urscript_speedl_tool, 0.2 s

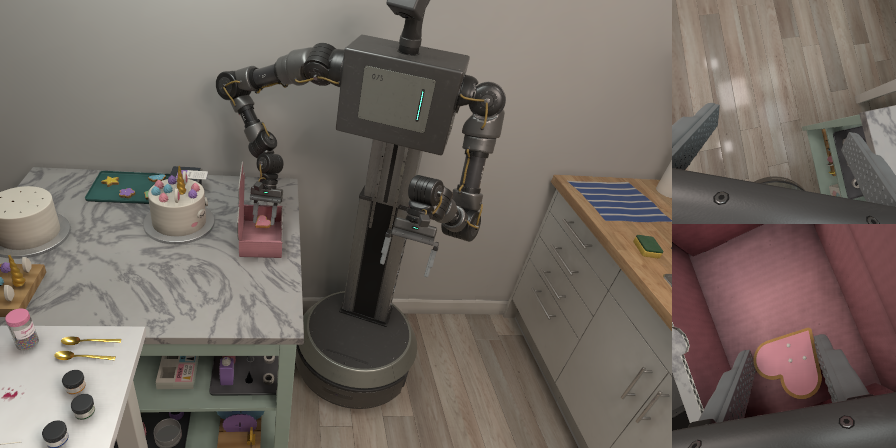R -153 1084 1480, -4 90 -43, -100 0 9, 53. L 272 854 1014, -17 85 -50, -95 0 31, 110. Base. Camera 1953, 6 59 81, 99 -10 0

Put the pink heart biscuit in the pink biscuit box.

speedl(in_tool([-0.037, 0.001, 0.068, 0.00, 0.00, 0.00]), a=5) # right
rq_move(137) # right
speedl(in_tool([0.000, 0.000, 0.000, 0.00, 0.00, 0.00]), a=5) # left
rq_move(0) # left
set_base([0.000, 0.000, 0.00])
